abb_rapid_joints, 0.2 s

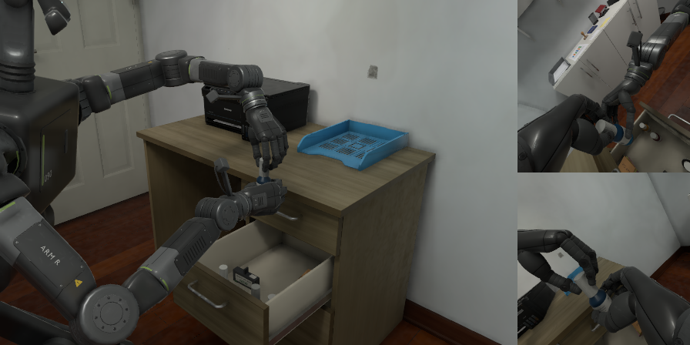R joints 51 16 -55 94 -152 23 -89, 567 136 418, 3 97 -23, 100 -1 9, 32, tips 16 22 124, 21 69 125, 4 68 125, -12 65 121, -28 65 109. L joints 113 46 -96 95 105 -55 -15, 565 137 475, 4 3 -100, -48 88 1, 15, tips 19 -33 124, 21 -64 126, 3 -62 125, -13 -58 122, -28 -60 110. Torso joints 159. Camera 527 -878 884, 2 92 -39, 100 -2 0
T_ROB_R: MoveAbsJ [51.4,15.7,-54.7,94.5,-151.7,23.0,-89.2], vmax, fine, tool0;
T_ROB_R: g_MoveTo 31.7;
T_ROB_R: Set_thumb [16.2,22.2,124.5];
T_ROB_R: Set_index [20.8,69.4,125.3];
T_ROB_R: Set_middle [4.1,68.4,124.6];
T_ROB_R: Set_ring [-12.5,65.1,121.4];
T_ROB_R: Set_little [-27.9,64.9,109.4];
T_ROB_L: MoveAbsJ [113.4,45.9,-96.3,95.3,104.6,-55.3,-15.4], vmax, fine, tool0;
T_ROB_L: g_MoveTo 14.8;
T_ROB_L: Set_thumb [19.2,-33.1,123.5];
T_ROB_L: Set_index [21.4,-63.7,125.6];
T_ROB_L: Set_middle [3.3,-62.2,125.1];
T_ROB_L: Set_ring [-12.6,-57.6,121.6];
T_ROB_L: Set_little [-27.6,-59.6,109.7];
Set_torso [159.1];

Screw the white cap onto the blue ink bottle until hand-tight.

T_ROB_R: MoveAbsJ [51.9,15.9,-55.1,94.4,-151.0,22.7,-89.3], vmax, fine, tool0;
T_ROB_R: g_MoveTo 33.0;
T_ROB_R: Set_thumb [15.8,22.5,124.2];
T_ROB_R: Set_index [20.9,70.2,125.2];
T_ROB_R: Set_middle [4.1,70.4,124.7];
T_ROB_R: Set_ring [-12.5,66.7,121.4];
T_ROB_R: Set_little [-27.9,67.4,109.4];
T_ROB_L: MoveAbsJ [113.3,45.9,-96.2,95.2,104.8,-55.4,-15.9], vmax, fine, tool0;
T_ROB_L: g_MoveTo 0.6;
T_ROB_L: Set_thumb [8.8,-51.1,116.1];
T_ROB_L: Set_index [20.5,-48.5,120.0];
T_ROB_L: Set_middle [4.4,-54.1,121.1];
T_ROB_L: Set_ring [-12.6,-58.3,121.6];
T_ROB_L: Set_little [-27.6,-59.5,109.7];
